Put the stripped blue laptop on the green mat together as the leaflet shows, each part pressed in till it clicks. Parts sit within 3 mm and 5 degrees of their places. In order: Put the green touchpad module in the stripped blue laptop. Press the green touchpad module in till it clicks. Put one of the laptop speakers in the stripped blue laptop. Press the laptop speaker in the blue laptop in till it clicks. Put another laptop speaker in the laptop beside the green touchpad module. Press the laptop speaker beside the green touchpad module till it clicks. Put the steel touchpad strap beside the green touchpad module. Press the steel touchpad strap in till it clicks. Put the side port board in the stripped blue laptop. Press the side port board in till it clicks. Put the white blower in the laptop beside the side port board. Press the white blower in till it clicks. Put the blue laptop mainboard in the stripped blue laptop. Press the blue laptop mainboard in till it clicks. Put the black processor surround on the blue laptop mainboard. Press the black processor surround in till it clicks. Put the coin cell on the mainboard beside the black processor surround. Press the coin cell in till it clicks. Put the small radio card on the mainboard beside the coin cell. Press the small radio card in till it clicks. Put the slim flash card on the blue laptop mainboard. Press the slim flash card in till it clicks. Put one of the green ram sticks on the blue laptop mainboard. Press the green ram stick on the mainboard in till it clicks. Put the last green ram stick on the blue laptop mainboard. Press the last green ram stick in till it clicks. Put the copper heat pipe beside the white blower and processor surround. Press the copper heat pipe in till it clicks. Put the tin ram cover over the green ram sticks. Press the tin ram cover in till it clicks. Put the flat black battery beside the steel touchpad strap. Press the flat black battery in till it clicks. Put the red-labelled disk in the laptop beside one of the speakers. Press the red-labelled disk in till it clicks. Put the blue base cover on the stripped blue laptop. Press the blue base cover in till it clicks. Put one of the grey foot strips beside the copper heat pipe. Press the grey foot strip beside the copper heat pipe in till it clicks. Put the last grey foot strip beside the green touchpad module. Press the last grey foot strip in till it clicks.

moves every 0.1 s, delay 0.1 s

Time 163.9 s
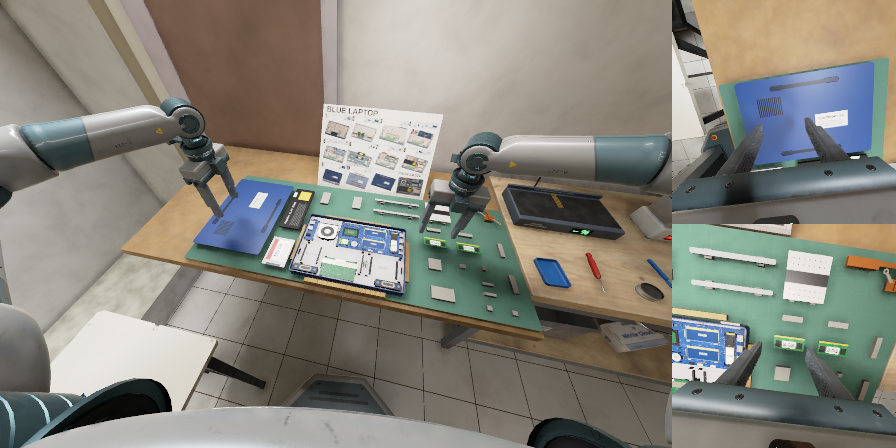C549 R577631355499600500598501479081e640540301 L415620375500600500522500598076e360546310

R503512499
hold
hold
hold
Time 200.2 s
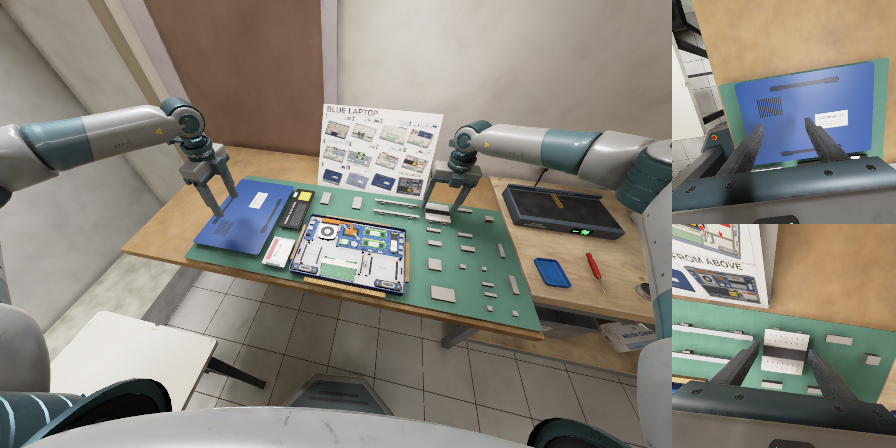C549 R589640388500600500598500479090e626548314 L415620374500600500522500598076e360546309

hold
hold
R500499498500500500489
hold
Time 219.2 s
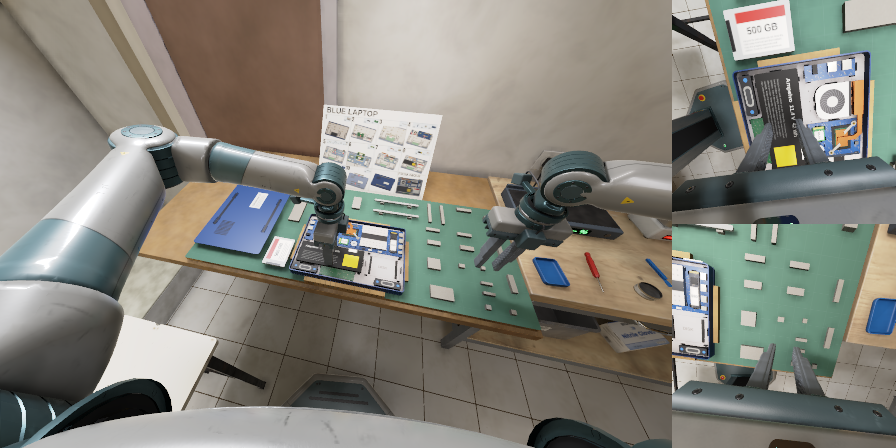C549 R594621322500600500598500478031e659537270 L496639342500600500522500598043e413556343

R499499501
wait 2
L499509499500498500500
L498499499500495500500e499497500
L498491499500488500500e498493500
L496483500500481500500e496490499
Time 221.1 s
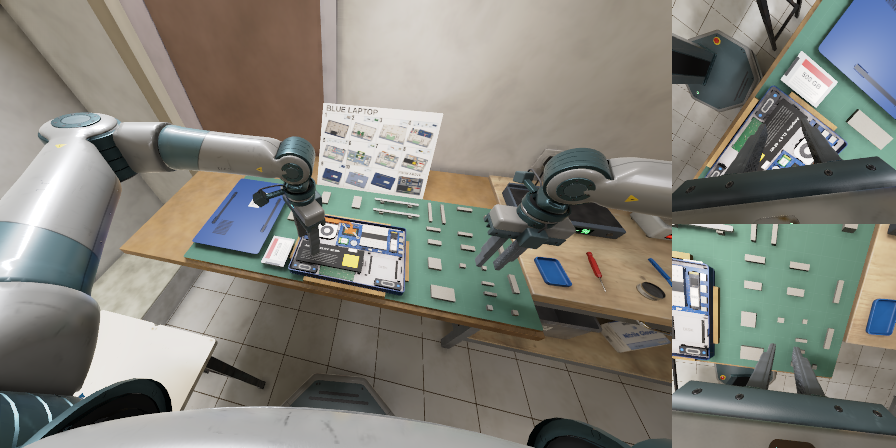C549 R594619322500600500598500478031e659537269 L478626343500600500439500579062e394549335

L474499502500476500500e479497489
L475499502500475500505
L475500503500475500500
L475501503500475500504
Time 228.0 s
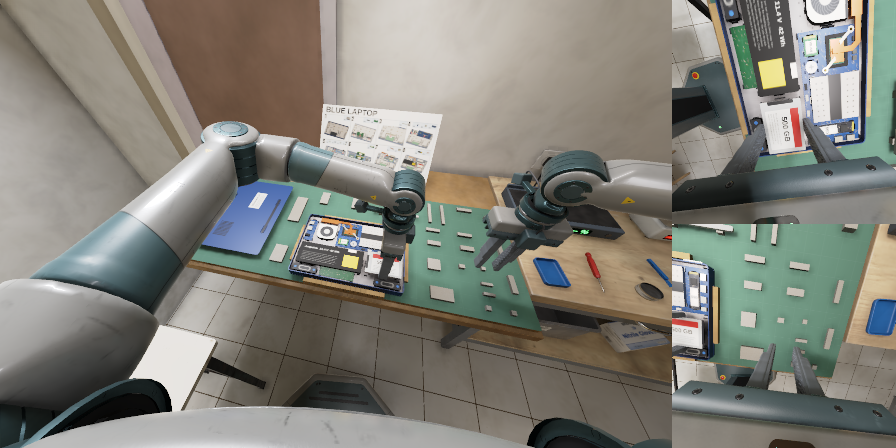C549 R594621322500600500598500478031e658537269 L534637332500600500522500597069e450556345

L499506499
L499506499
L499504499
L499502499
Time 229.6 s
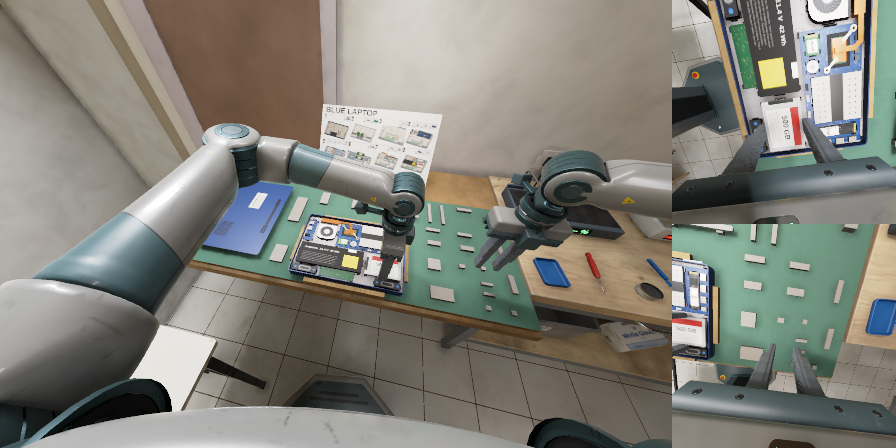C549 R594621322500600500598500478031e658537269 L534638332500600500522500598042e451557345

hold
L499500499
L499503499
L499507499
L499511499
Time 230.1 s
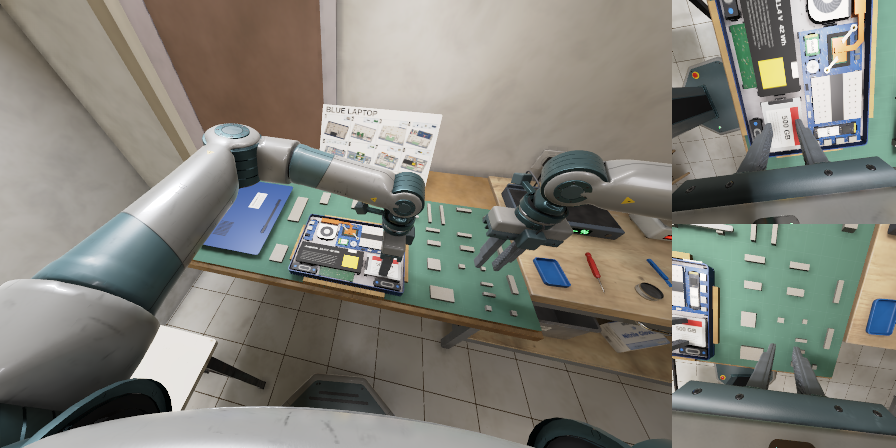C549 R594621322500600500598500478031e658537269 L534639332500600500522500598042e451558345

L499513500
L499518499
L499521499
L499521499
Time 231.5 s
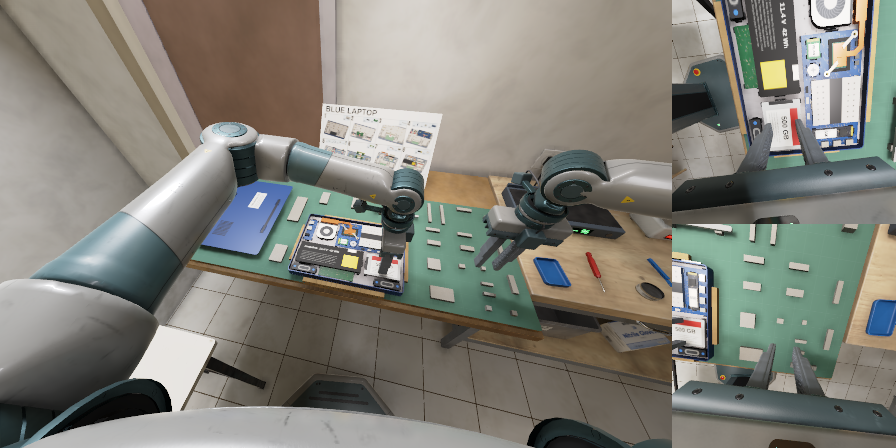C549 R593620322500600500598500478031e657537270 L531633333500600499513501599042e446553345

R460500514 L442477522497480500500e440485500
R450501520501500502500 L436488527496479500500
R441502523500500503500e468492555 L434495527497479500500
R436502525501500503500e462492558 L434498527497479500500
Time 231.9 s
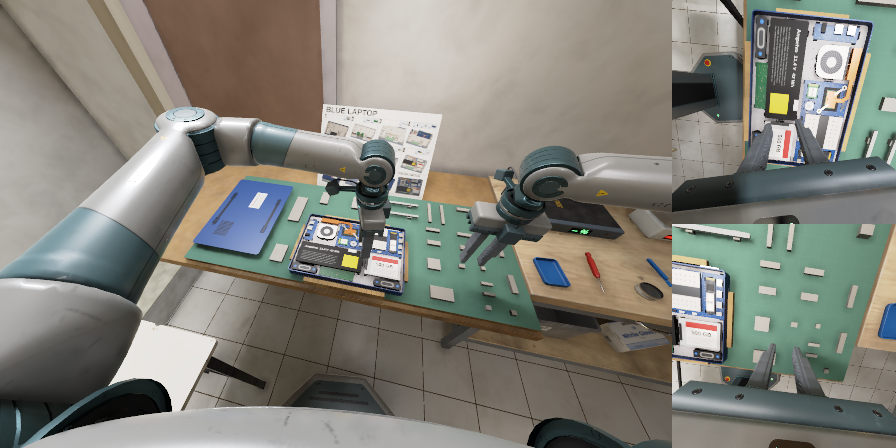C549 R581621327498600501598502478031e651535284 L514626340501600495491505599042e426550345

R433501526501500504500e457493558 L434499526497480500500
R431502526 L434499527497480500497
R431502527501500504500 L434499527497480499500
R430502527501500504500 L434499527497480499500
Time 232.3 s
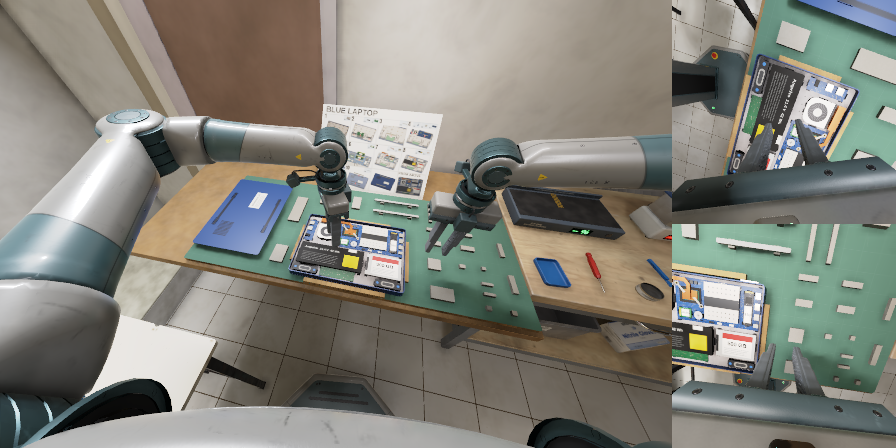C549 R560621335495600501598505478031e636533303 L493625349503600492469508595039e405550340

R430501527501500504500e448503547 L434500527497480499500
R430501526501500504500e445503544 L435499527497480499497
R431501527502500504500e444503540 L435499528498480499500
R431502526502500504500 L435499528498479499500
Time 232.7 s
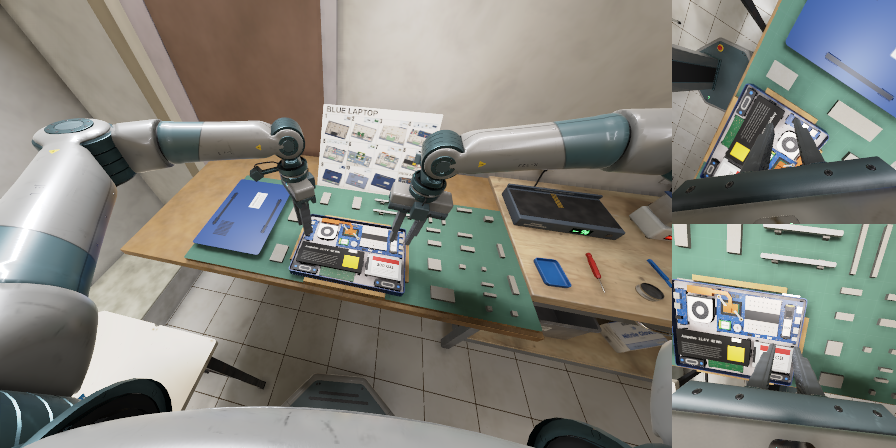C549 R538622345491600501597509478031e619533317 L472625358506599489448512585036e387551332

R432502526502500504500 L435499528498479498500
R432501527501500504500 L435499527498479498497e464501475
R432501527501500504500 L435500527498480498500e469499477
R432501527501500504500 L436499528498480498500
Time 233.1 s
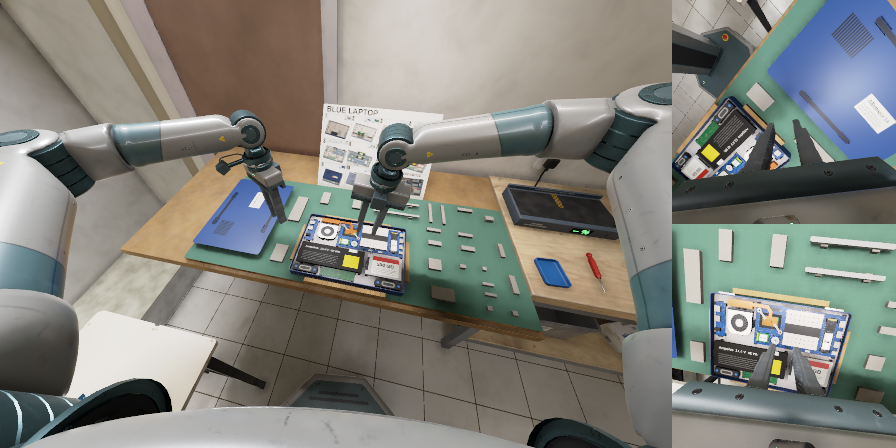C549 R516623354488599502597513478031e601536328 L451625368511599489430516570033e375551323

R432501527502500504500 L436499528498480498500
R432502527502500504500 L436499528499480498500
R432502527 L436499528499480498500
R433501527502500504500 L437498528499480498497
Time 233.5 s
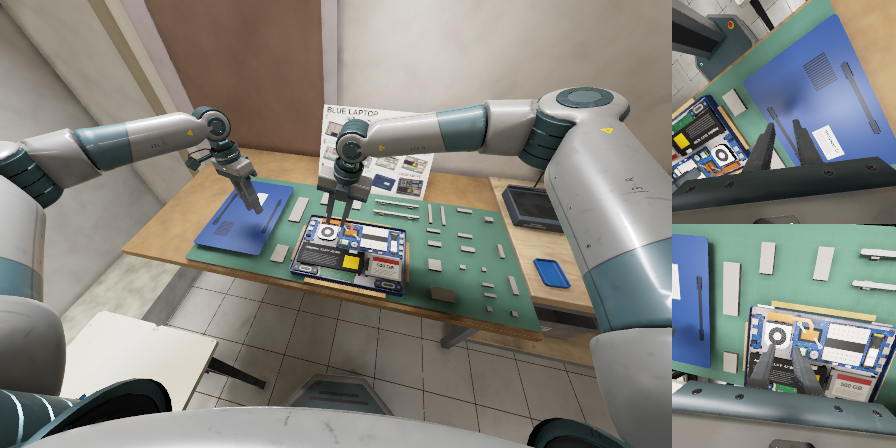C549 R494624363484599503596516479031e581540334 L430626377517598489417520552033e367552316

R433501526 L437499528499480498500
R434501527502500504500e434513505 L439500528499480498500
R434501527502500504500 L444504525500482498500
R436503526502500504500 L451508522500484499500
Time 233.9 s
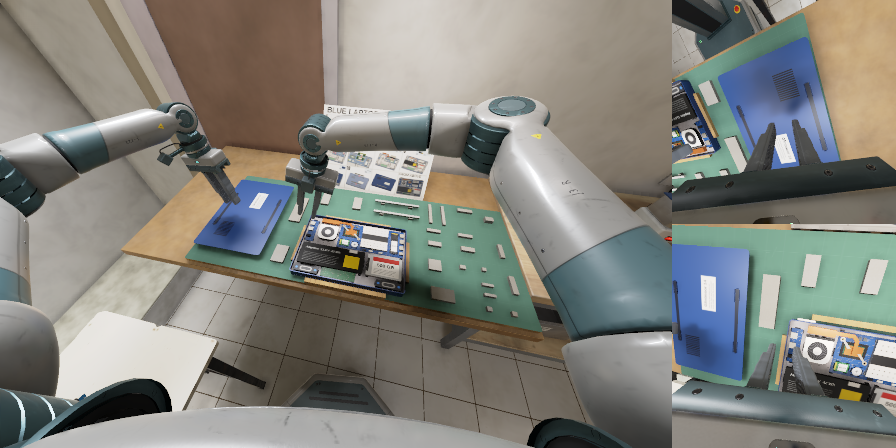C549 R475625371481598504596519479031e565543336 L412626386521597492409523534030e364553313

R441506524 L463515516
R448510521501500503500 L475520511501494500500
R461516516 L487521505
R475521511 L494519502e505507505
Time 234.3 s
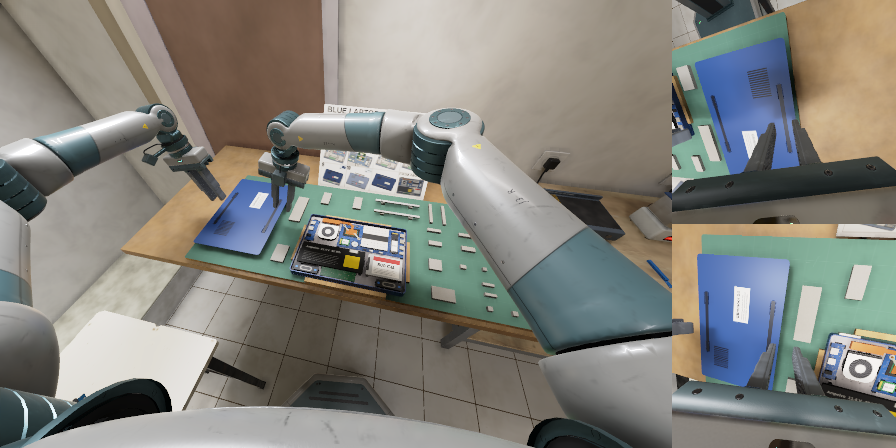C549 R453627380478597504595523479031e540550334 L398631392524597495405525521030e365556313

R487522505502500501500 L499512500
R496520502
R500513500
hold
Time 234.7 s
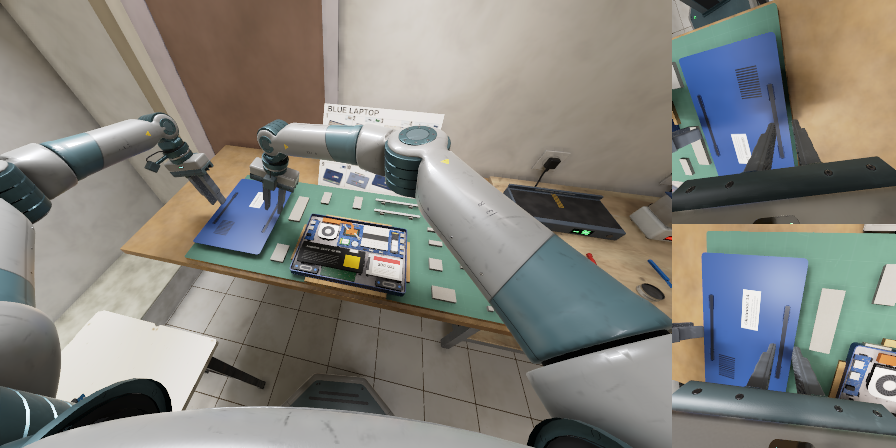C549 R448634382477597505595524479031e535554333 L397635393524597495405524521030e365556313

hold
hold
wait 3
R502498499 L502498499
R503498498
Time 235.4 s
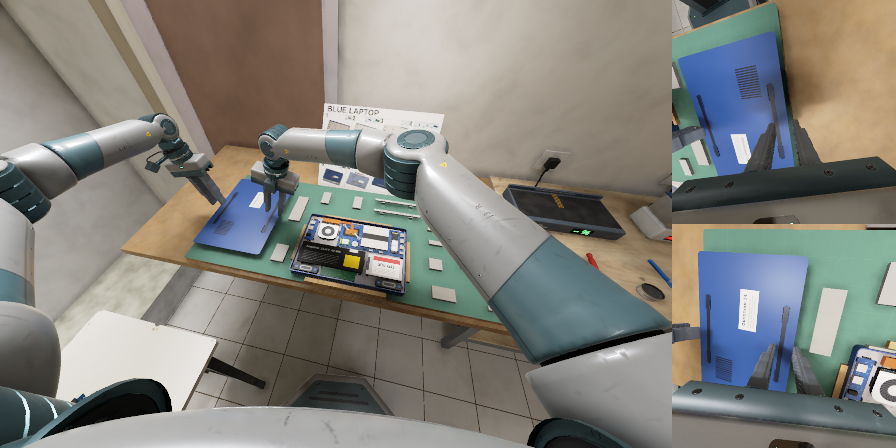C549 R448635382477597506595524479031e535555333 L397635393524597495405524521030e365556313

hold
L502498499
R502499499
hold
hold
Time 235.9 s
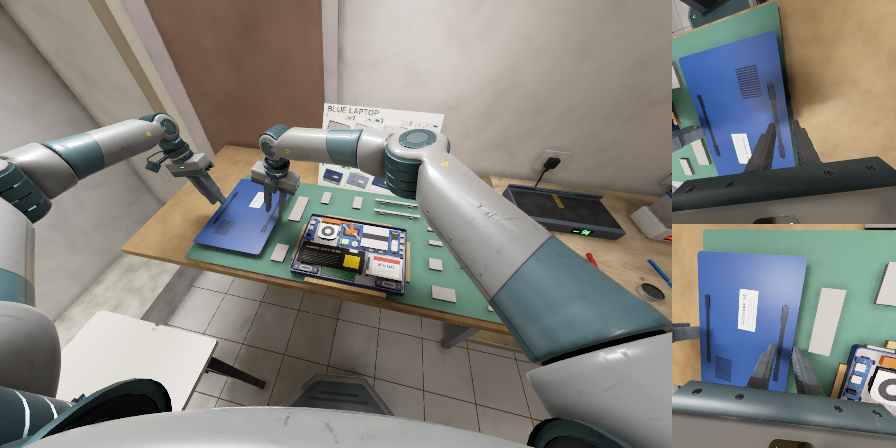C549 R448635382477597506595524479031e536554333 L397635393524597495405524521030e365556313

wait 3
R501502498 L502502498
R501505498 L503505498
R502508498 L504508498
R502509499 L504509498
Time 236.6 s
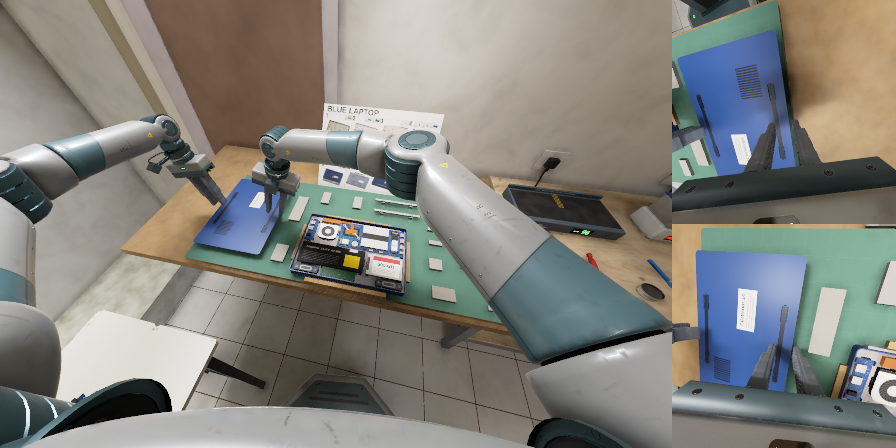C549 R448636382477597505595524479031e536555333 L398636393524597495405524521030e365556313

R502508499 L503508498
R501506499 L503506498
R498503499 L504503498
R496501499 L506501497
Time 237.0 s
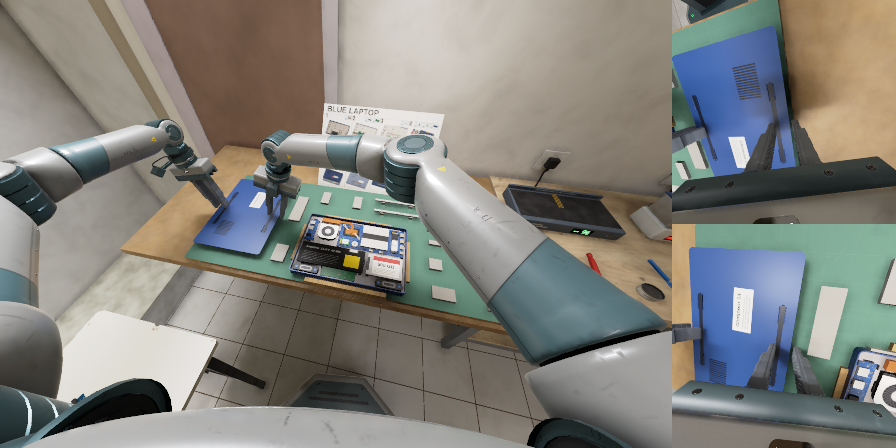C549 R448639382477597505595524479031e536557333 L399639393524597495405524521030e365557313

R495500499 L507499497
R495499499 L507499497
hold
R497497499 L506497498
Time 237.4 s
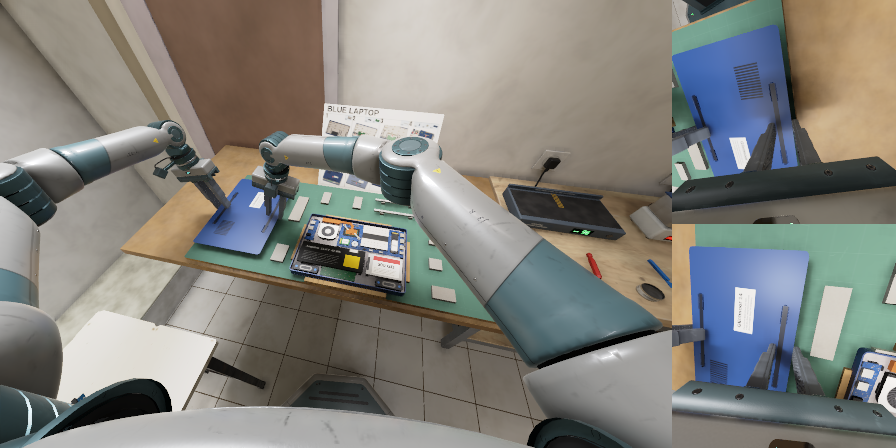C549 R447639382477597505595523479032e533557332 L400639392523597496405523521031e365558313

R497490499500500501497 L506491498
R499483497500501501500 L508483498499501499500
R506476490500506502500 L517477498499507499500
R515475480501512502500 L530475498499513499500
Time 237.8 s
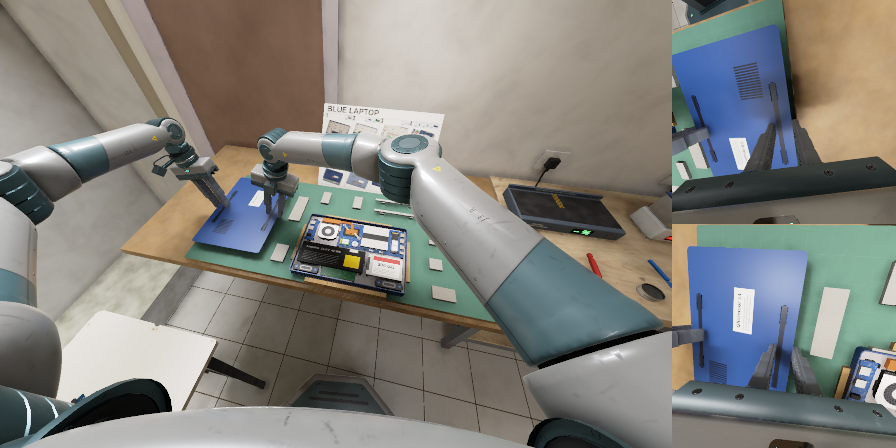C549 R448637382478597505595523478029e533556332 L400637392522597495405523521031e365557313

R524479471501517502500 L542479497500518499500
R530485466500520502500 L551485496500521498500
R532491463500522502500e544476505 L556491495499523498500
R532495462500522502500 L558495494499523498500
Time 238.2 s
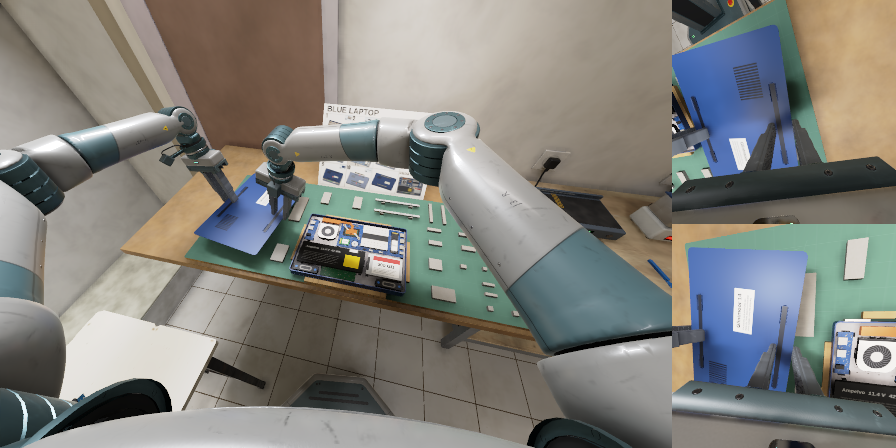C549 R457631372480597510588523459030e549546336 L413631392520597490412522541031e370554318

R531496463500523502500 L560497493499523498500
R531497464500523502500 L561498492499523498500
R530497465500523502500 L562498490499524498500
R530497466500522502500 L563498489499524498500e535501523
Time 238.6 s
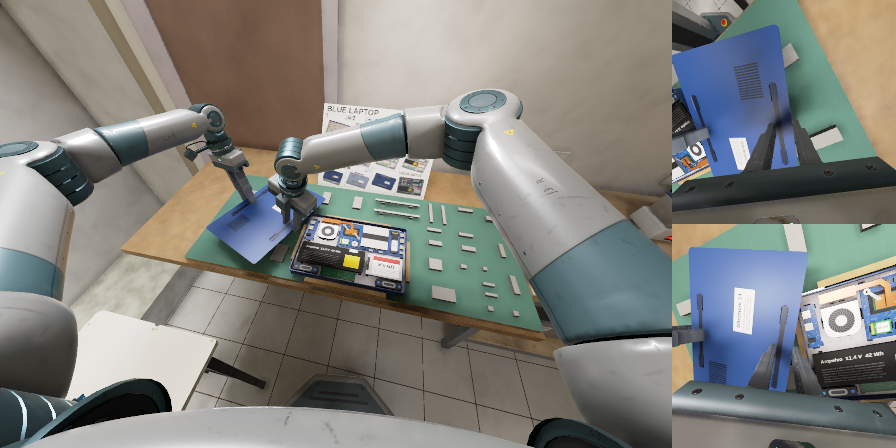C549 R466631362482597515577523440030e557541336 L428630391518597486423523559031e377555324

R529497468500522502500 L564498488499523498500
R529497469501522502500 L564498487499523498500
R528498470501523501500 L565499486499523498500
R527498471501523501500 L565499485499523499500
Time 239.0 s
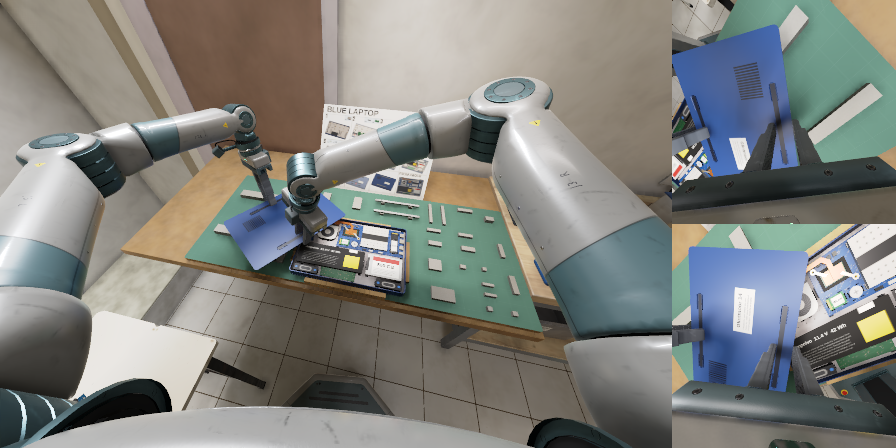C549 R477631349487597519557523421030e566536335 L449631389513597482442523579031e390555332

R527498473501523501500 L565499484499523499500
R527497475501523502500 L566499483498523499500
R527497476501523502500 L566499482498523498500
R527498477502522501500 L566499480498523499500
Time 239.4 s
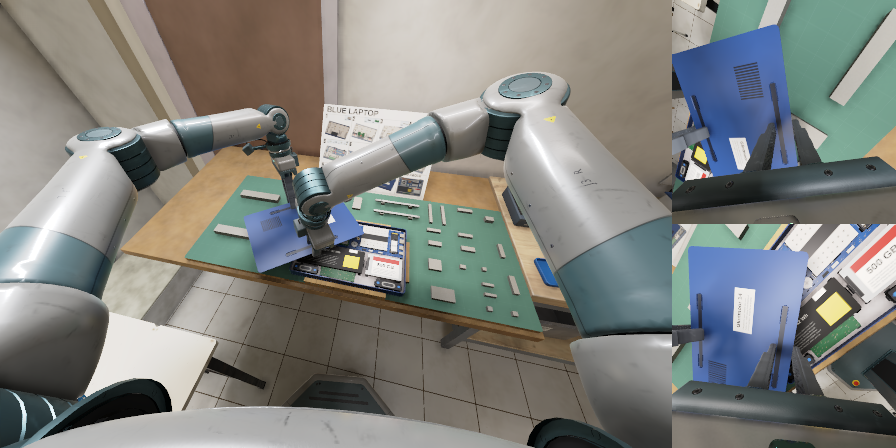C549 R486631340492597521535523409030e570535335 L468631385507597479464522591031e404555339

R527498478502522501500e509498498 L566499479498523499500
R526498479502523501500 L566499478498523499500e556500514
R526498481502523501500 L566499476498523499500e558502512
R527498482501523500500 L565499475498523499500e557500509
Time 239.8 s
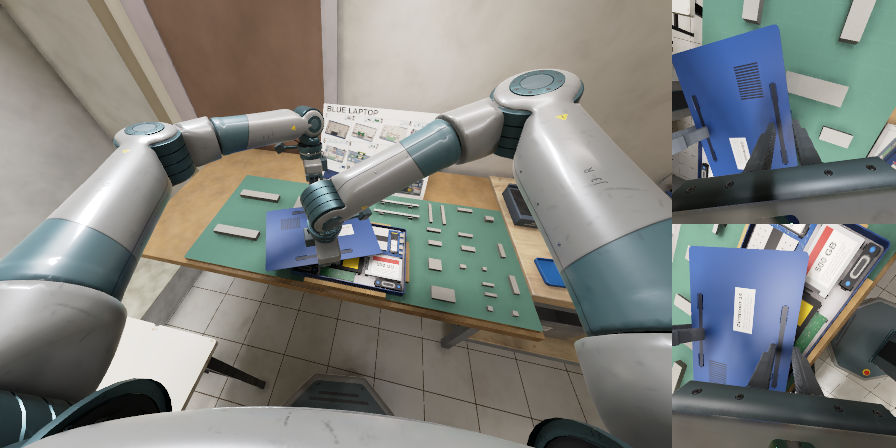C549 R494631332497597523512523403030e573534335 L489630380502597477488523597031e420555343

R527499483501523500500 L565501474498523499500e560505507
R526501485502522500500 L563502473498523499500
R525503487502520500500 L558504474498521499500
R523506490502517500500 L549506476498517499500
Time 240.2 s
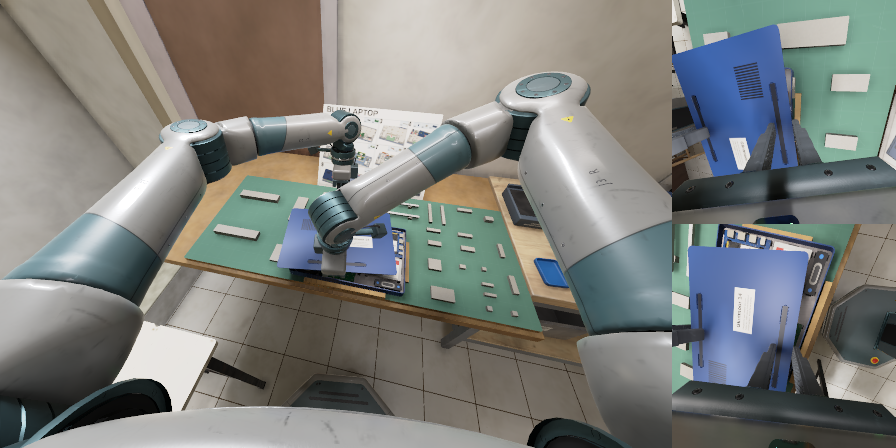C549 R502632326503597522488523403029e575535334 L508631374497597477512523597031e438556345

R517509494 L534510481498511500500
R511511498 L519512486
R506509501 L508510490
hold
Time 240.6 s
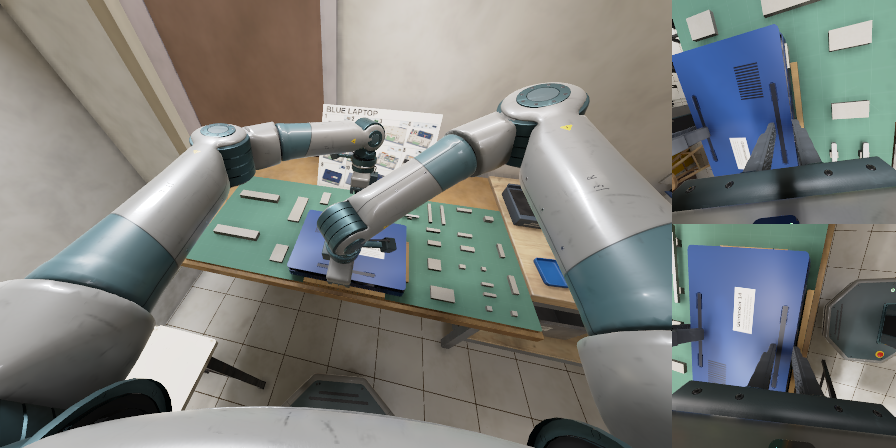C549 R506635323505597522479522405030e577539335 L517635371494597478521523595031e446558345

hold
hold
hold
R501498504 L500500494
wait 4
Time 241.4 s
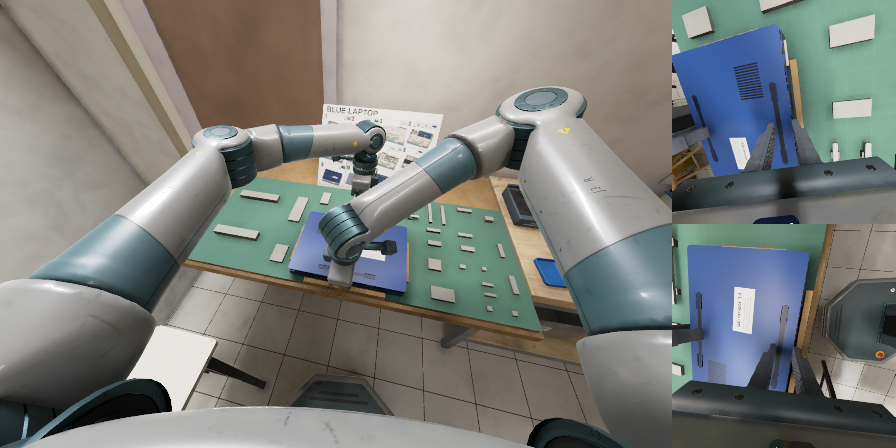C549 R507636323505597522479522405030e577539335 L517635370495597478521523595031e446558345

hold
R500501504502501499500 L500502494498501499500
R500503505 L499504495
R500504505 L499505495
R500503505 L499505495
R501502504 L500504494
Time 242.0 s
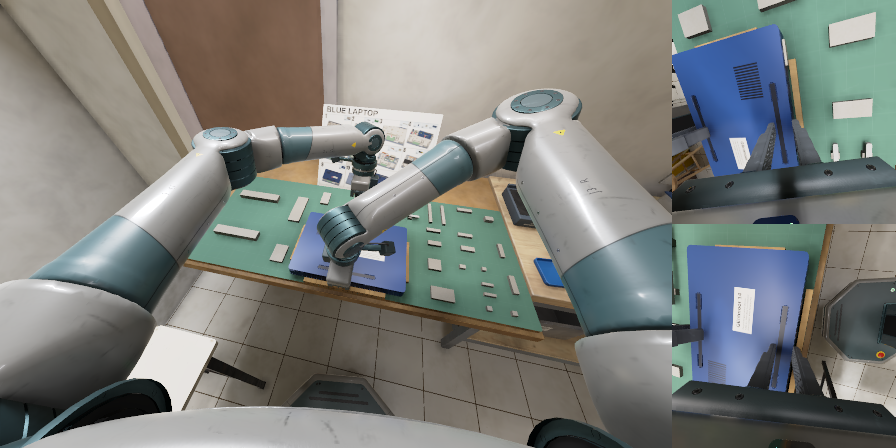C549 R506637323506598521479522405030e577540335 L517637371496597478522523595031e446559345

R501501504 L500503494
hold
R501500503
R501500501 L500500496
R501499499 L500499498498500501500
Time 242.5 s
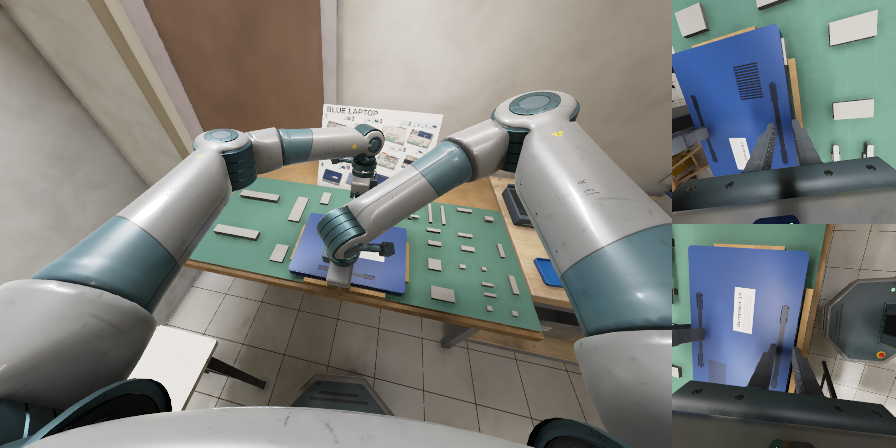C549 R506638323505597522478522405029e576541335 L517637371496597478522523595031e446560345

R501499497502500500500 L500499499
R501498496 L501498501
R500495495 L501495502
R500491497 L500491500
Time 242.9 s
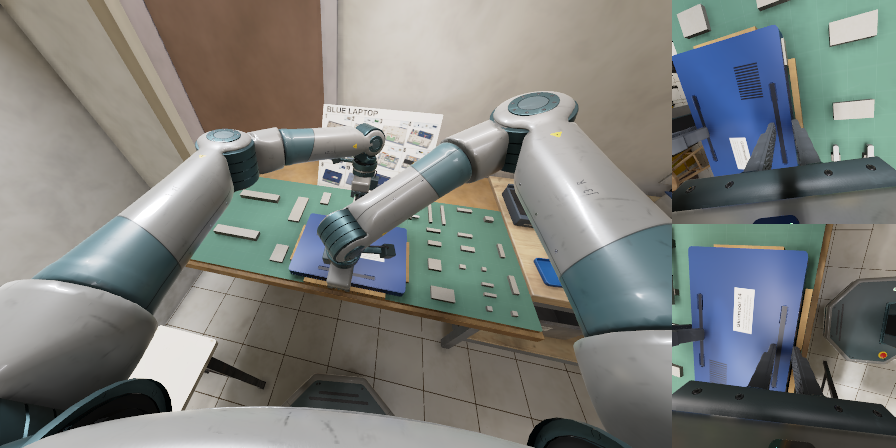C549 R507637323505597523478524405029e576541335 L517637371495597476521524595030e448560345

R502491508 L497490490
R504494518 L494493479
R504499518 L495499480
R503503512e508499499 L497504486
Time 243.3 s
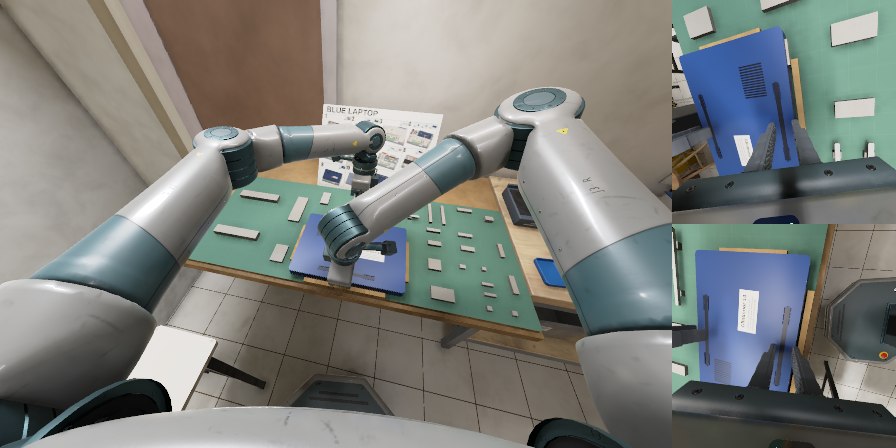C549 R507635325505597523478524405029e578539335 L517635369495597476521524595030e446559345

R502506504 L499508494
R501508501 L500510497
R500508499 L500511498
R500510499 L500513498
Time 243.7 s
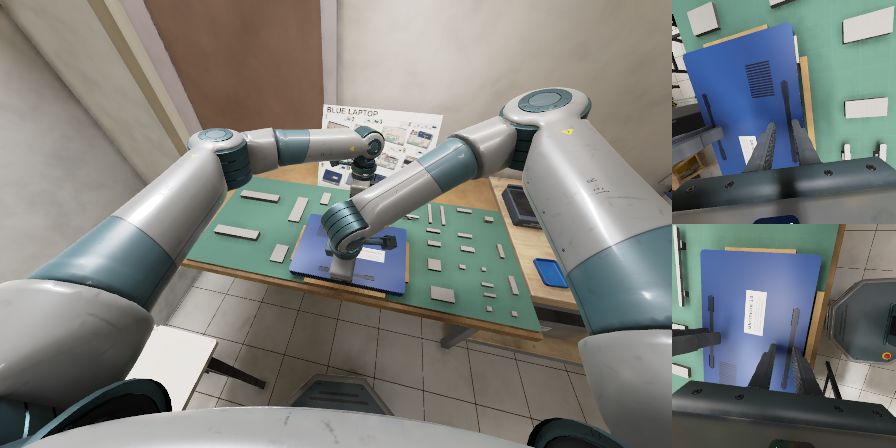C549 R508637328505597523478524405028e579540335 L516637366495597477521524595030e444560345

L500513498
hold
hold
L500499498
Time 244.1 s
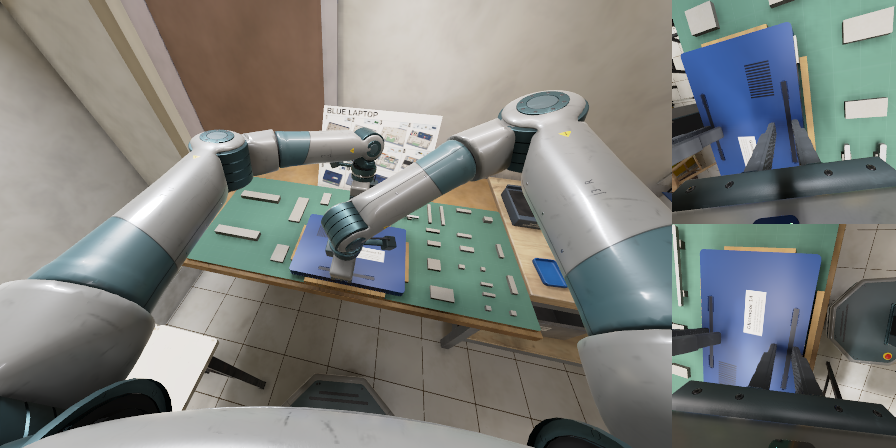C549 R508638329506597524478524405028e579541336 L516638367495597478522523595030e444560346

R500506499 L498487498499499500500
R500496499 L489473499500498500500
R502485501500500500500 L477462500502498500500
R508473509499500500500 L459463502504497499500
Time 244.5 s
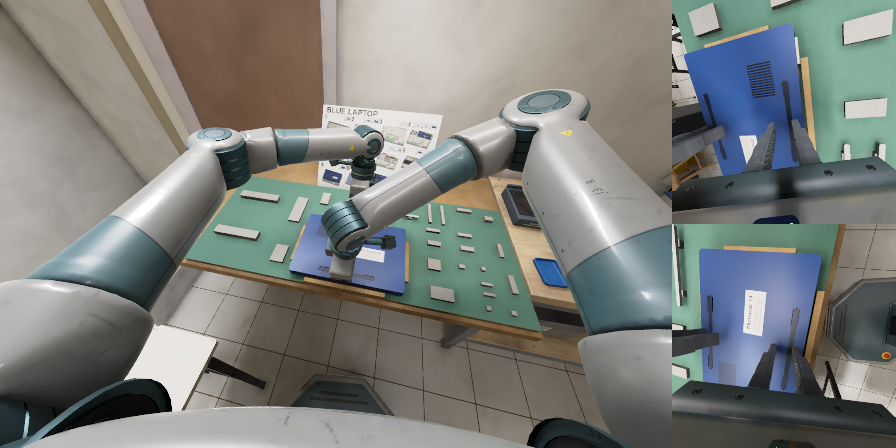C549 R507637328505597523478523405029e579540334 L515635366495597477521523595030e442558345

R516466519498499501500 L444472503504497499509
R526471532496500501500 L434483503504497499500
R535481543494500501500e550485483 L430491504504497499518
R541491550493500501500 L430495505504497499500
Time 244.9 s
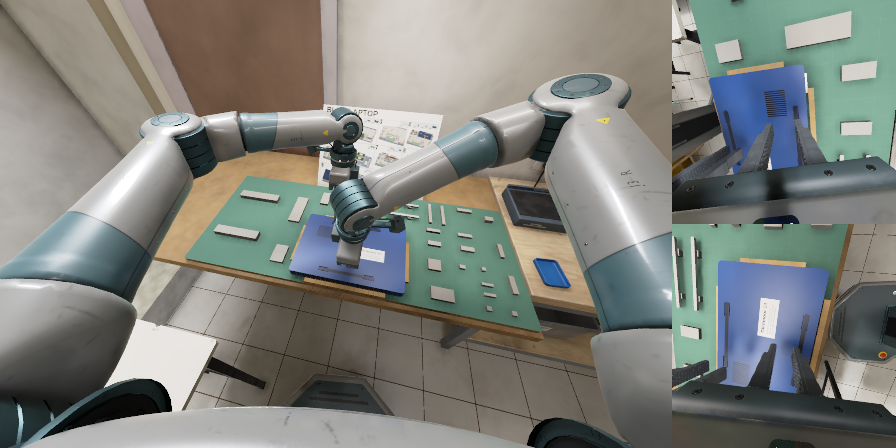C549 R512629334505598521479521405029e587534332 L500625367497598482518519597039e425552344

R543496553494500502497 L429496505504497500513e436493482
R543498553494500502500 L429495505504497500500
R544499553494500502500 L428495504504496500513
R544499553494500501500 L428495504504496500500
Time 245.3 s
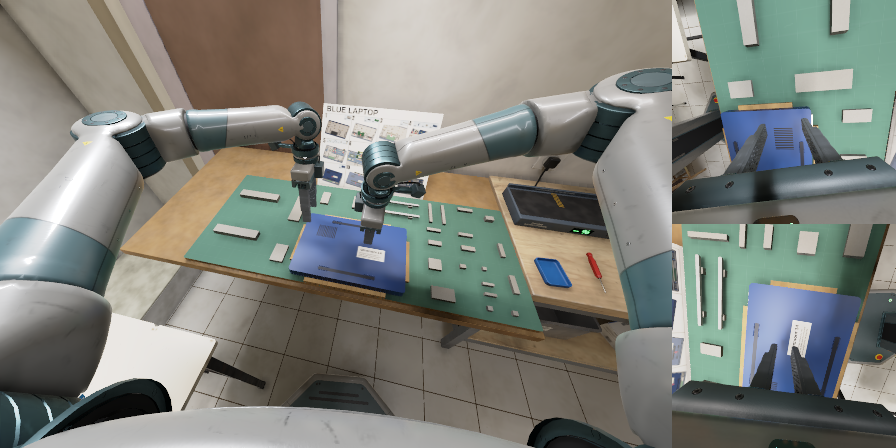C549 R527626352503599512478512403026e605532325 L474623369498599487514513598076e398548336

R544499553495500501497 L428496504504496500513
R543500552495500501500 L429496505504497500500
R542501551495500501500 L429496505505497500510
R538504547495500501500e499512502 L430495504505497500500
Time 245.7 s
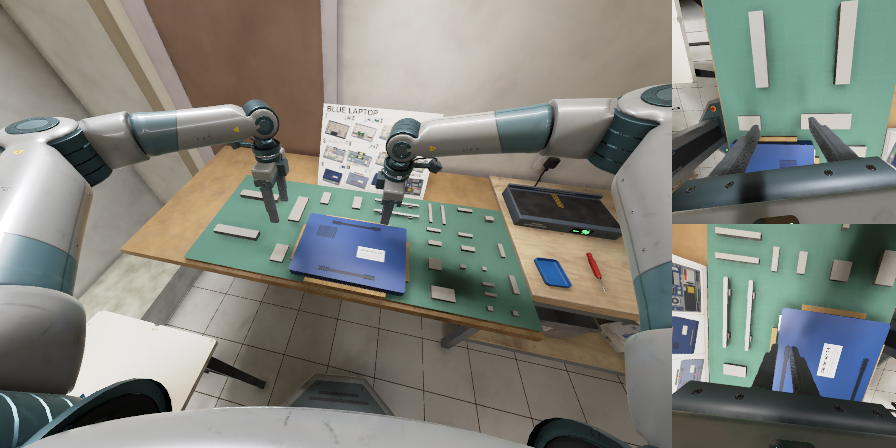C549 R541626370501600505478505403023e610536323 L451622371499600492510508599100e379548326

R534507541496500501500 L431495504504497500500
R526513531 L436496503504497500500
R519520522499500500497 L442496503503497500500
R511521512500500500497 L450497503503498501500
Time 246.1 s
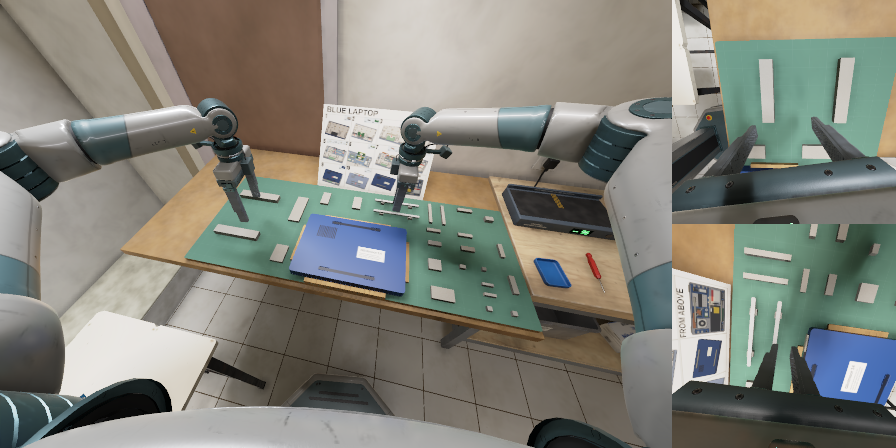C549 R551629383500600500478500402023e610541324 L429621373500600497507503600100e366548315

R506519506 L459497502503498501500e482498481
R502513501 L474498501e489498488
L487498500e495496494
Le500498500
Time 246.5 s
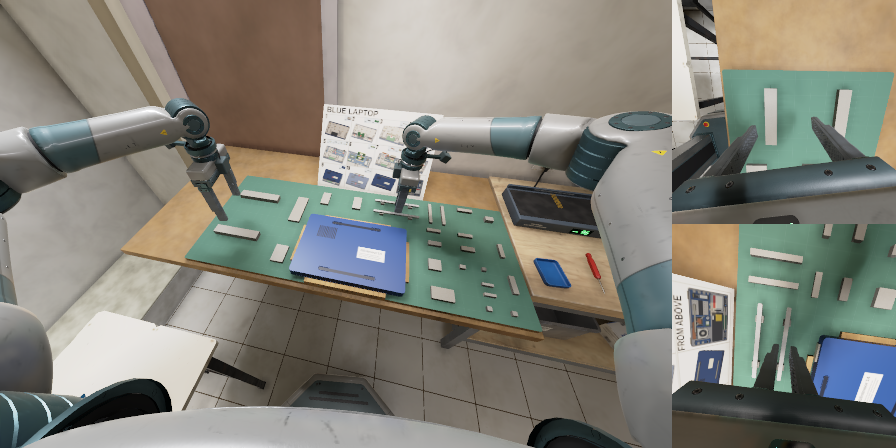C549 R553635385500600499478499402020e609544325 L416620374500600500505500600100e361548309

R501500499 L499498499
hold
hold
hold
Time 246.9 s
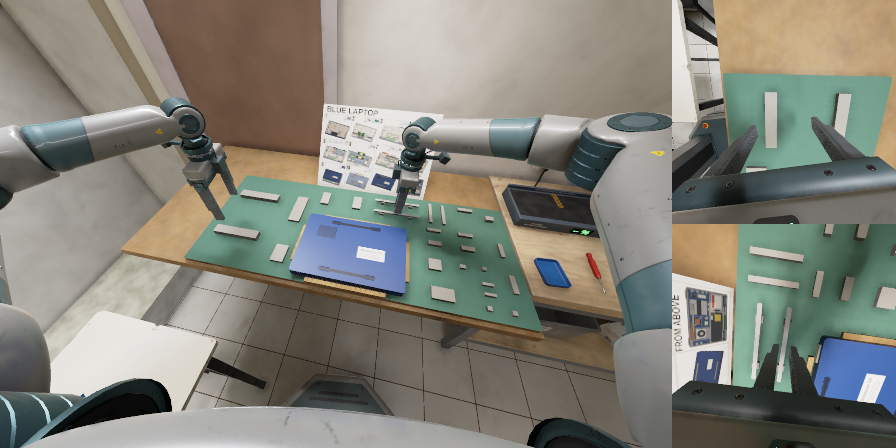C549 R553635385500600500478500402020e609544325 L416620374500600500505500600100e360547309

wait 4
R500499499
hold
hold
R500507499
R500513499
R500517498
R501515499
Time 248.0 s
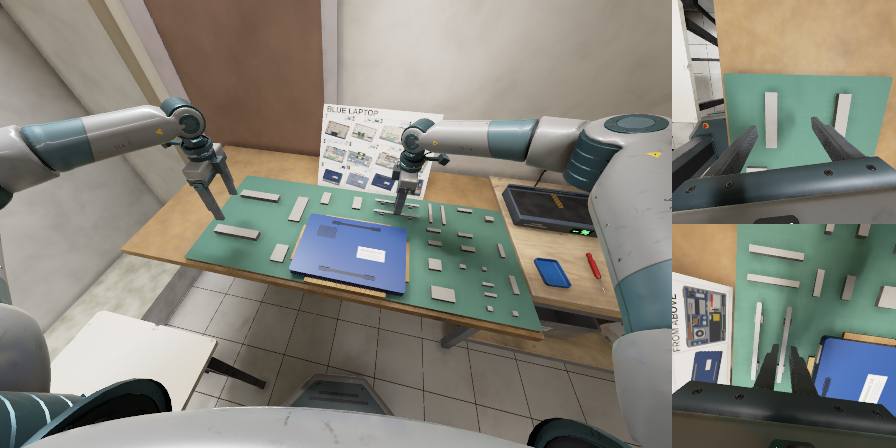C549 R553638385500600500478500402020e608546325 L416620374500600500505500600100e360547309

R501510499
hold
hold
R501500499501500500488
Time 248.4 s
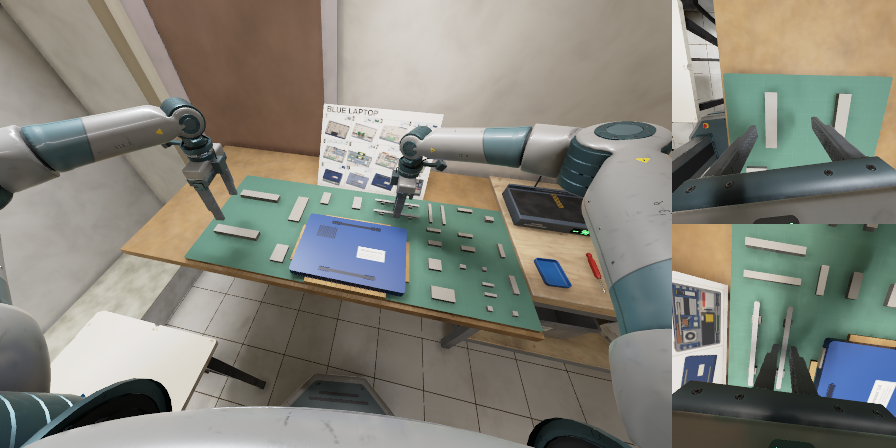C549 R553641385500600500478500402020e608547325 L416620374500600500505500600100e360547309

R501499499
hold
hold
R501497499500500500497
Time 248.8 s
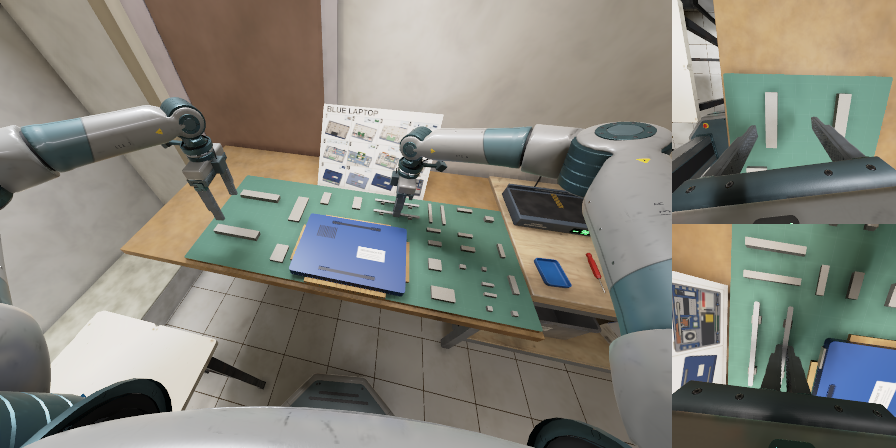C549 R553641385500600500478500402008e608547325 L416620374500600500505500600100e360547309

R500487498500500500507
R498476498
R489467493
R476464487
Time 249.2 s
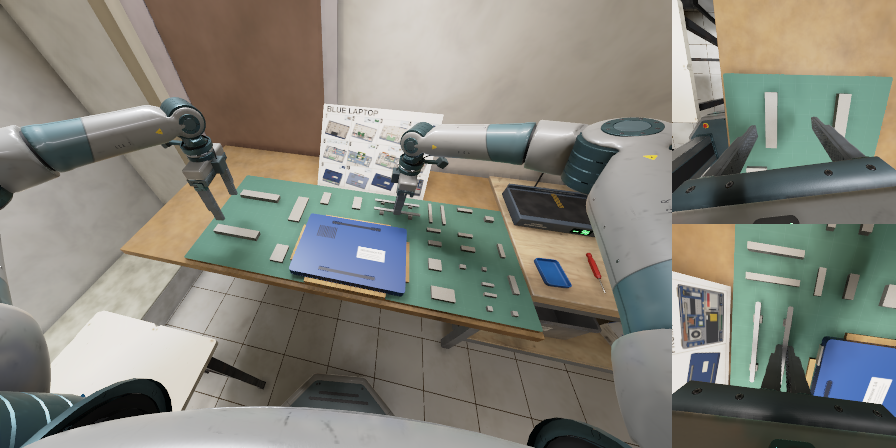C549 R552636385500600501478501402008e609544325 L415620374500600500505500600100e360547309

R461469480e483481507
R449478475e475482510
R442487472
R441493471
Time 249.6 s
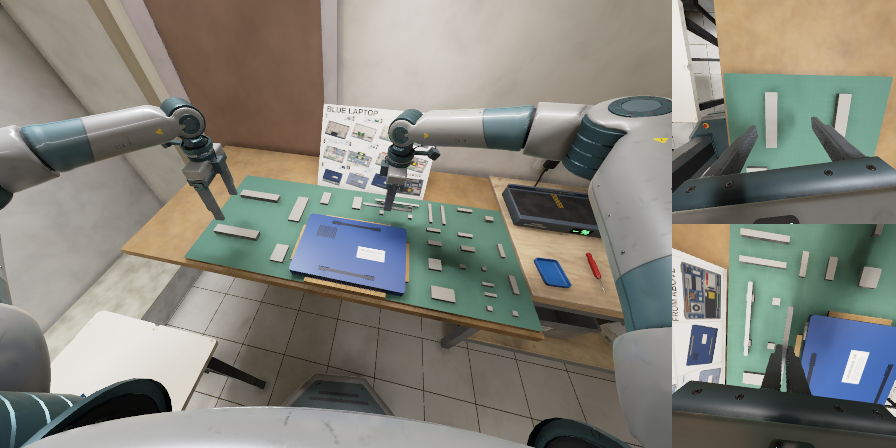C549 R540628379500600501478501402008e605539326 L415620374500600500505500600100e360547309

R444498472
R451503475
R462511480
R474517485
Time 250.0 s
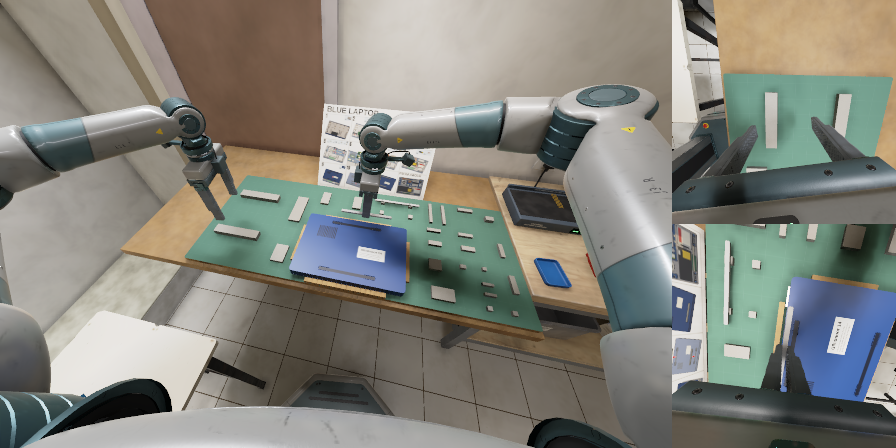C549 R522628371501600500478501402008e595537330 L416620374500600500505500600100e361547309

R485520491
R494518495
R498512497
hold
